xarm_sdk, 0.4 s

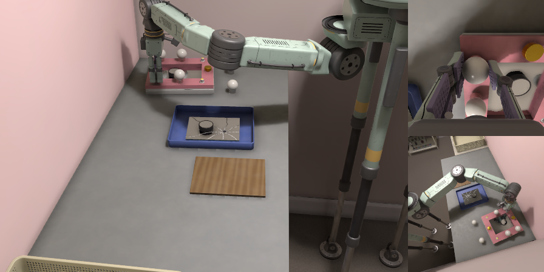R 821 -114 70, 2 0 -100, 13 -99 1, 36. Base. Camera 433 1373 860, 12 -81 -57, -99 -14 -2
arm.set_servo_cartesian([820.7, -114.1, 69.7, 179.7, -0.9, 7.2])
arm.set_gripper_position(251)
base.move(0.0, 0.0, 0.0)

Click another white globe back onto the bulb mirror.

arm.set_servo_cartesian([820.7, -114.2, 59.0, 180.2, 0.0, 7.2])
arm.set_gripper_position(184)
base.move(-0.1, 0.0, 0.0)
